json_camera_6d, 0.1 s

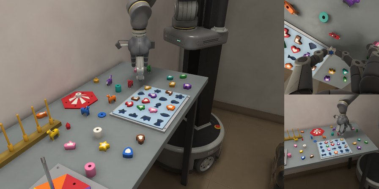R -9 -94 999, 1 87 49, -3 -49 87, 23, tips 0 -26 176, 30 110 167, 0 21 178, -30 111 167. Base. Camera 1278, -2 -87 -49
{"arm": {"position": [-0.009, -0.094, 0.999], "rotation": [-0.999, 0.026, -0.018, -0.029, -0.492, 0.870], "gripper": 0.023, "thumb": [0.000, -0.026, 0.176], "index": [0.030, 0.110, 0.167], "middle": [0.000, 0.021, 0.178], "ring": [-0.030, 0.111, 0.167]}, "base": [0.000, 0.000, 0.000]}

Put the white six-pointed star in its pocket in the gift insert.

{"arm": {"position": [0.035, -0.071, 0.972], "rotation": [-0.950, 0.172, -0.260, -0.311, -0.457, 0.833], "gripper": 0.008, "thumb": [0.000, -0.024, 0.175], "index": [0.030, 0.110, 0.167], "middle": [0.000, 0.017, 0.177], "ring": [-0.030, 0.110, 0.167]}, "base": [0.000, 0.000, 0.000]}
